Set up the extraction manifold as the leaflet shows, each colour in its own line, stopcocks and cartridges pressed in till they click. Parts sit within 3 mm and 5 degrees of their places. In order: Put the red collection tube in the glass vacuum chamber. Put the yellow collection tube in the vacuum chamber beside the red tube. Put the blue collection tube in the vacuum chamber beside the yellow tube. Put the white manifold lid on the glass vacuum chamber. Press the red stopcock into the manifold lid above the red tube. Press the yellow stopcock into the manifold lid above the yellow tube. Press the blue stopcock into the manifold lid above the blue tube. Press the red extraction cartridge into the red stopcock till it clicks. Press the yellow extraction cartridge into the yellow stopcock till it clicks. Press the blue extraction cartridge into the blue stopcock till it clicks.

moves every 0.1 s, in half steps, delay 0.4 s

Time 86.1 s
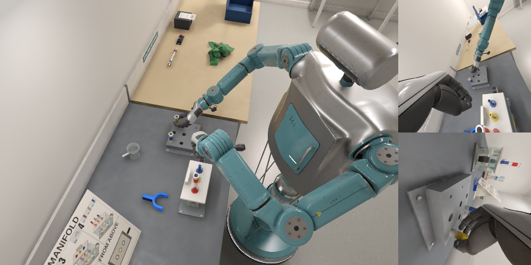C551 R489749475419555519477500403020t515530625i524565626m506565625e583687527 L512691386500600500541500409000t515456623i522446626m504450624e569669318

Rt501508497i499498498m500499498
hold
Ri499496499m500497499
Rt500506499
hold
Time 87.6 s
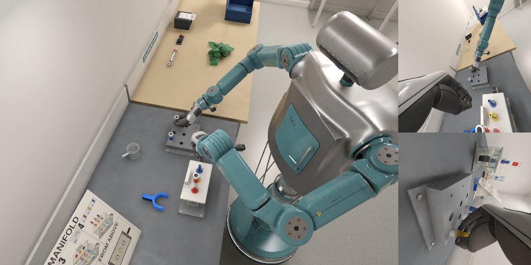C551 R489749475419555519477500403012t515534625i523561626m507560626e583687527 L512691386500600500541500409000t515456624i522446626m504451625e569669318

R507402477500494500500
R512412452500488500500
R519438426500482500500
R526464406500478500500
R530478399500476500500
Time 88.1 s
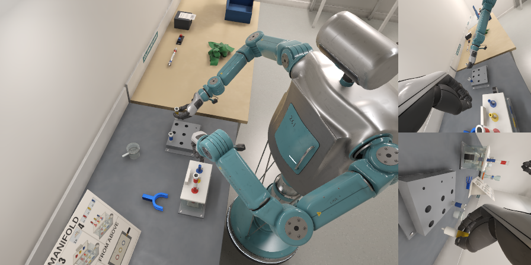C551 R489732475419555519477500403012t515534625i523561626m507560626e580674533 L512691386500600500541500409000t515456624i522446626m504451625e569669318

R528480397500474500500
R528480397500474500500
R530480396499474502500
R530480396499474502500
R528480397498474499500
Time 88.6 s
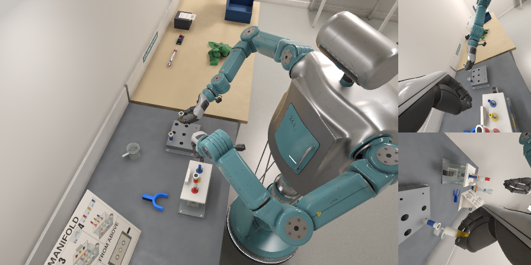C551 R495719452417555504496501400012t515534625i523561626m507560626e572668533 L512691386500600500541500409000t515456624i522446626m504451625e569669318

R527480396498474499500
R527480396500474500500
R528482397500474500500
R528482397500474500500
R527480399498476499500
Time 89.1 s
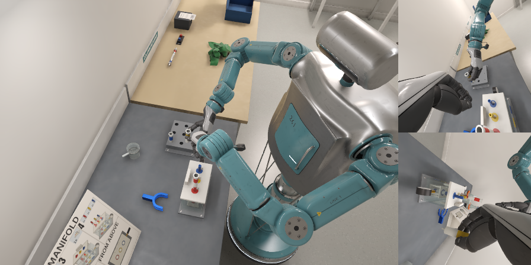C551 R503714423418555484519500402012t515534625i523561626m507560626e561677523 L512691386500600500541500409000t515456624i522446626m504451625e569669318

R526482406498478499500
R518498431500482500500
R510512458500490500500
R504512483
R504506495500498500500
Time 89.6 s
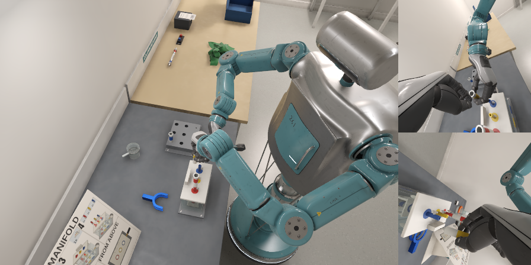C551 R511708394424555465541500409012t515534625i523561626m507560626e548683505 L512691386500600500541500409000t515456624i522446626m504451625e569669318

hold
hold
R496504502497500495500 L498518499
R496508502492500491500 L500536497500502500500
R496510502 L501540498
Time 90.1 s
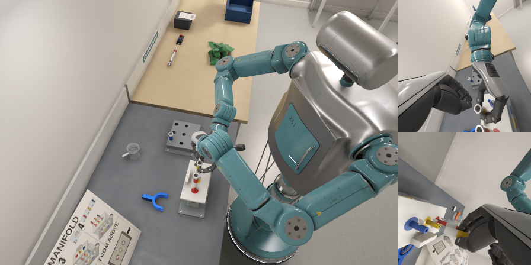C551 R513710386426555460548500412012t515534625i523561626m507560626e544685497 L513691386500600500541500409000t515456624i522446626m504451625e569669318

R499508502 L500534500
R500508500 L500524500
R500508500 L500518500
hold
hold
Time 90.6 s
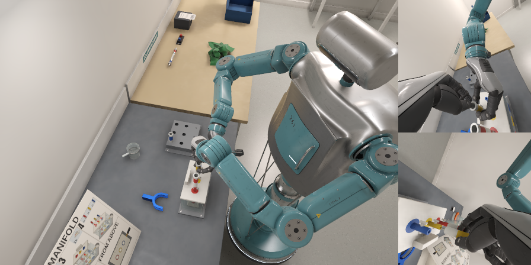C551 R512712387429556458548495412012t515534625i523561626m507560626e544684498 L513698385500600500540500408000t515456624i522446626m504451625e570672318

hold
R500502500498500499500 L499506502
L499514502500498500500
R500504500498500499500 L499516502i500503499
R500504500t502507498i500497499 L500516500
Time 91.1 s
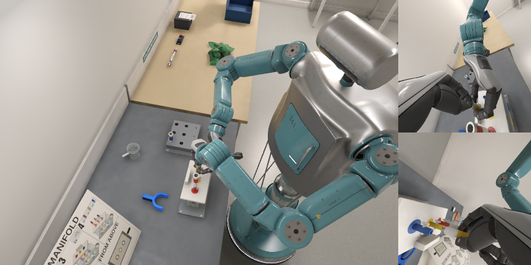C551 R512713387429556458548495412012t515534625i523561626m507560626e544685498 L513701385500600500540500408000t515456624i522446626m504451625e571674318

R500504500 L501520498t501495498i499504498
R500506500 L500524497t501488496i499508497m500503499
R498506499 L500530497t502482493i498512495m501505497
R498506499 L500532497
L501528496
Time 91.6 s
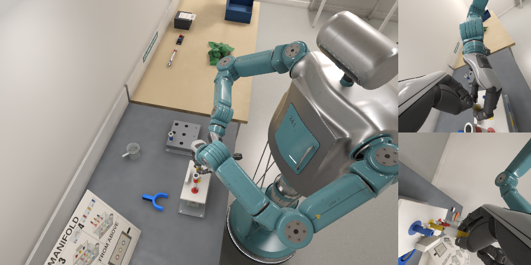C551 R513713387429556458548494412012t515534625i524561626m507560625e545685498 L512703386500600501541501409000t515456624i522447625m504451625e571675318

Lm500504498
hold
hold
Rt500503499i500498499m500498499 L500514497
Rt501500500i500500501m500499500 L499502502
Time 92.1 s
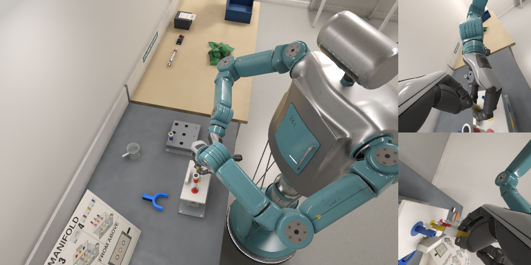C551 R513714387429556457548494412012t516534625i524561626m507560625e545686498 L513704386499600502540502408000t514455624i521449624m504452624e572676318

Rt500499500i500501500m500501500 L499492502
Rt500499500i500502500m500502500 L500480503
Rt500498500i500503500m500503500 L500470503
R502500501t500497500i500503500m500504500 L500468506
R515498510t500494500i500505500m500506500 L502474510t502491497i499507497m500502499
R528496522 L504480514t501500500i500501500m500499501
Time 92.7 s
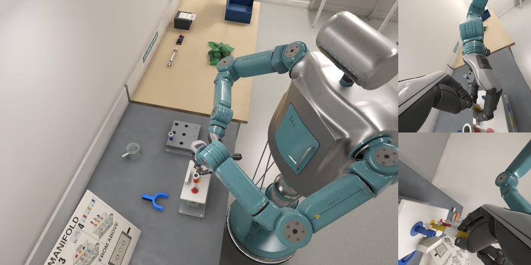C551 R512714386429556457548494412014t516532625i524561626m507560626e545686498 L512704386500600500541500409000t514454623i521448625m504451624e571676319

R531496540t500497500 L504484517
R518498558500502500500 L504486517t500500499m500499500
R491510574500510500500 L504488520i500502499
R466522585502520501500 L504490520t500499499
R458534585503530503500 L506490518
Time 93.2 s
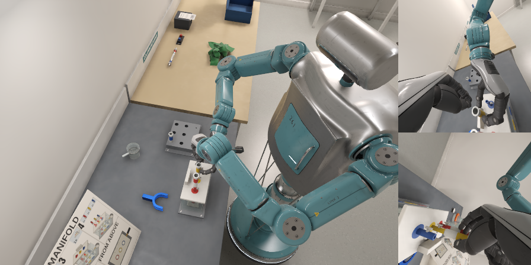C551 R517714390429556457548494412026t515526625i524567626m507567625e548686503 L513696389500600500541500409000t514455624i521446626m504451625e569672320

R459542581503534503500 L506488518
R461546578503538503500 L503488518
R460546576503538503500 L502490515
R459546578503538503500 L502494510
R460546576503540503500
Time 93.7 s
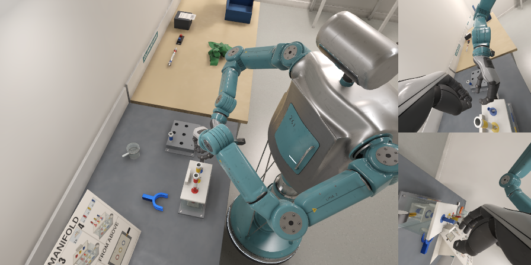C551 R512718409424556468536495407027t515526625i524568626m507568625e557684515 L514693393500600500541500409000t515456623i521446625m504450625e567671322

R460546576504540501500
R458546575504538501500
R458546564504530501500
R459550550503522500500
R460550531502512501500 L500500500
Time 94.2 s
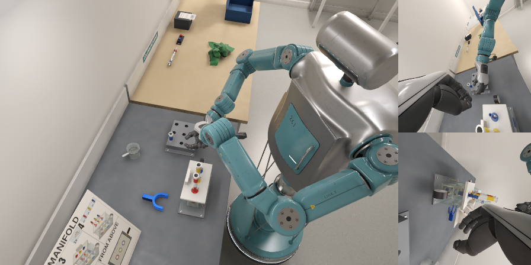C551 R501730431416555498502498400027t515526625i524568626m507568625e571691520 L515691397500600500541500409000t515456623i521446625m504450625e566670324

R460546516
R465534507500502500500
R472524505t500505500i500496500m500497500
R482512503t500507500i500494500m500495500
R492506503t500507500i500494500m500495500
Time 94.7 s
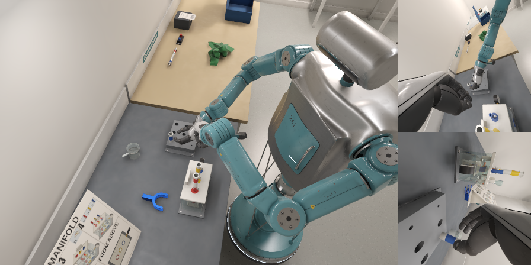C551 R489744448418554519477501403027t515526625i524568626m507568625e577699515 L515691397500600500541500409000t515456623i521446625m504450625e566670324

Rt500506500i500494500m500494500
Rt500506500i500494500m500494500
Rt500501500i499499500m500494500
Rt500505498i499497499m500499499
Rt501509497i499496498m499499498
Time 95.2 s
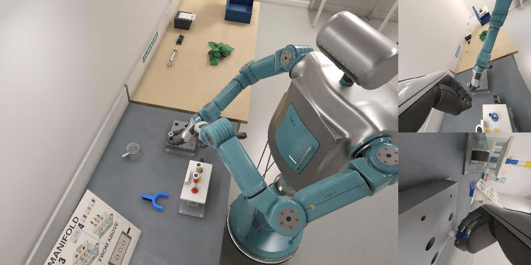C551 R484749449418554520477501403017t515532625i524563626m507564626e575700512 L515691397500600500541500409000t515456623i521446625m504450625e566670324

hold
Rt500507498m500498499
Rm500497499
R498496499t500506498i499497499 Lm500501500
R500480500t501505498m500498499
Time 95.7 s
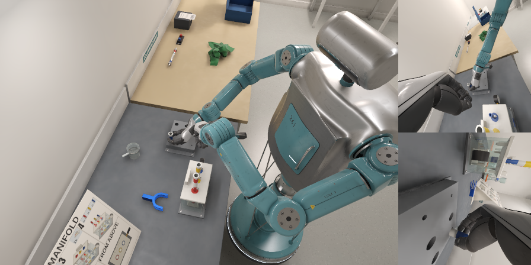C551 R484749449418554520477501403013t515533625i524560626m507561626e575700512 L515691397500600500541500409000t515456623i521446625m504450625e566670324

R500460500
R505432491500496500500t501505499 Li500501500
R513412479500490500500
R528418458500482500500
R542434436500472500500 Li500502499
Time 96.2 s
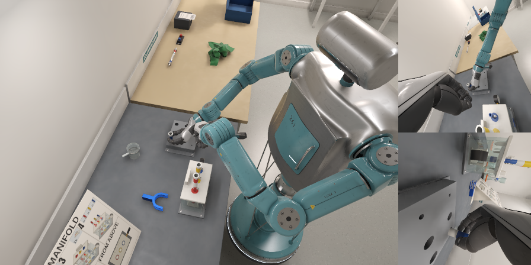C551 R483747449418554520477500403012t515533625i524560626m506561625e574699513 L515691397500600500541500409000t515456623i521446625m504451625e566670324

R550446421500466500500
R552454418500464500500t501506498
R554458417498464499500t501507498
R554458417498464499500i500496499m500497499
R552458416500464500500
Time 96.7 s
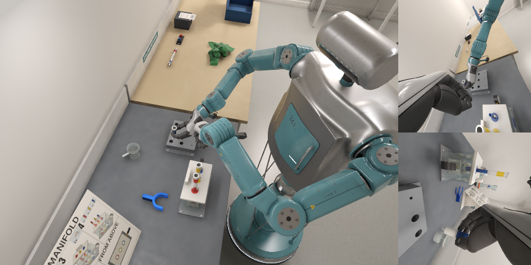C551 R489728440416554509490500401013t515533625i524561626m507561625e568688520 L515691397500600500541500409000t515456623i522446626m504451625e566670324

R552458416500464500500
R551458417498464499500
R547462424498466499500
R536482444500474500500
R523502464500484500500
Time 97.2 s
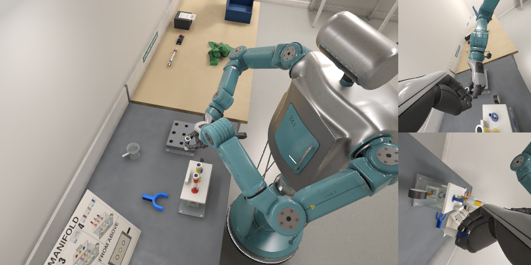C551 R504716416418554481522501403012t515534624i524560626m507561625e559684516 L515691397500600500541500409000t515456623i522446625m504451625e566670324

R510508482
hold
hold
hold
R500504503499498492500 L500518500
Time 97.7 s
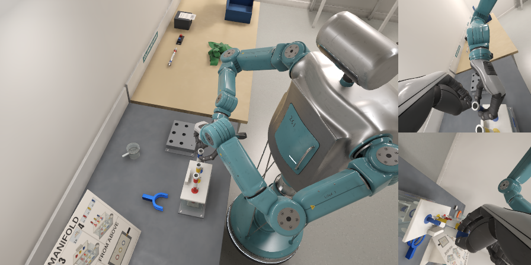C551 R515709398426554461547500412012t515534624i524560626m507561625e549682508 L515691397500600500541500409000t515456623i522446625m504451625e566670324

R500510503498498487500 L498536499500502500500
R499510502499500492500 L498540499
R500508500 L500534500e507510495
R500506500 L500524500
R500508500 L500516500
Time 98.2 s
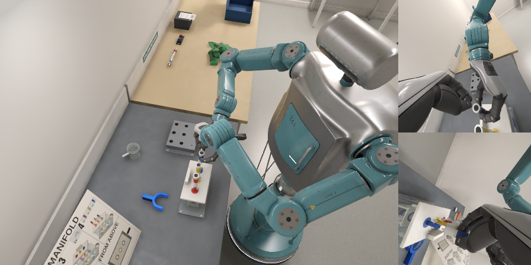C551 R515710398428557460548498412012t515534624i524560626m507561625e549682508 L515693397500600500540500408000t515456623i522446625m504451625e566671324

L500510500
hold
hold
hold
R502502501498500499500 L498506499
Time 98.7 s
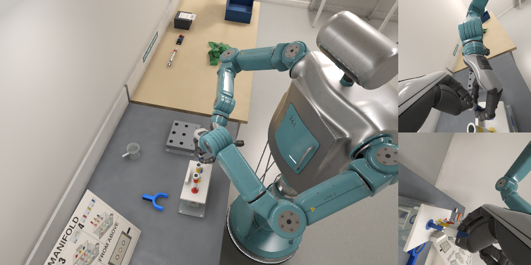C551 R515712398430558460548497412012t515534624i524560626m507561625e549682508 L515700397500600500540500408000t515456623i522446625m504451625e568674324

L498512499500498500500
R499504502 L500516500
R497506500500498500500 L501516498
L500520497
R497506500 L500524497t500495498i499503499
R497506500 L500530497t501488495i499508497m501503498
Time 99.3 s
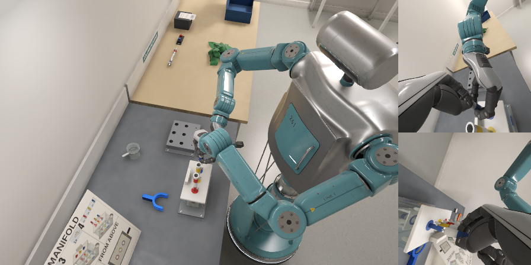C551 R515713398430559459548496412012t515534624i524560626m507561625e549682508 L515702397500600500540500409000t515456623i522447625m504451625e569675324

R498508499 L501534496t502483493i499511495m501505497
Li499511496m501504498
L502526494t502488496i499506498m500502499
hold
R497500500 Lt502487496i498506497
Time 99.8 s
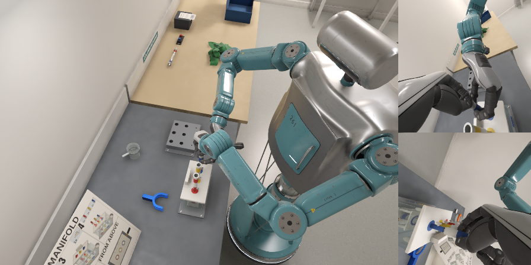C551 R515714398430559459548496413012t515534624i525560626m507561625e549682508 L515704397499600501540501409000t515456623i521448625m504451624e569676324

Lt502486495i498507497m500503499
Lt503485495i499508497
hold
R496502499t502506499i499496499m499497499 L500526494t502491497i500505499m500501500
Lt502495498i499502499m501500500
hold
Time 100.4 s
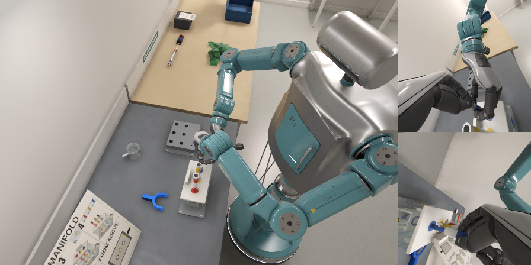C551 R515714398430558459548496413012t515534624i524560626m507561625e549682508 L515704397499600502540502409000t514455624i521449624m504452624e569676324

Lt502494498i499503499m500501500
Lm500501500
Rt501503499i500498499m500499499 L501520496
R497500500t500499500i500499500m500499500 L498508499t502494498
Ri500501500m500501500 L498496496t502497499i500500499m500498500
R497500500t500498500i500502500m500502500 L501482490t501508501i500491501m499489501
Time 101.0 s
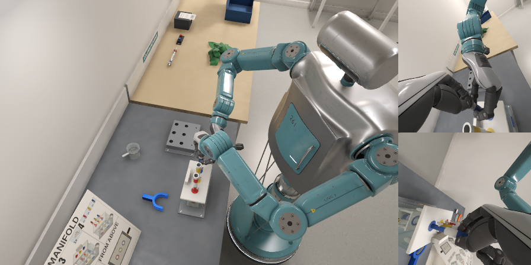C551 R515714398430558459548496413012t515534625i524560626m506561625e549682508 L515704397499600502540502409000t514456624i521449625m504452624e569676324

Rt500498500i500503500m500503500 L502472467t501521501i501482500m500483501
Rt500497500i500503500m500503500 L501476435t500525501i501480500m500480501
R507500504t500494500i500506500m500505500 L501482411t500519500i500485500m500484500
R524498513i499504500m500503500 L502488401i499493500
R532496528t500497500 L500490399
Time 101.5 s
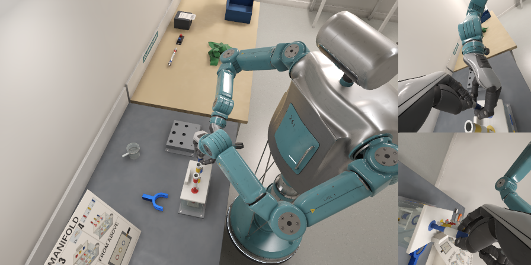C551 R515714398430558459548496413016t515531625i525562626m506563625e549682508 L515701394500600500541500409006t515462625i521440626m504442625e569674322

R530496545 L500490399m500498500
R513494564t500497500i500504500m500504500 L502490401
R492492586t500491500i500509500m500509500 L502490403
R481486595t500488500i500511500m500512500 L500492418
R487482597 L500494439
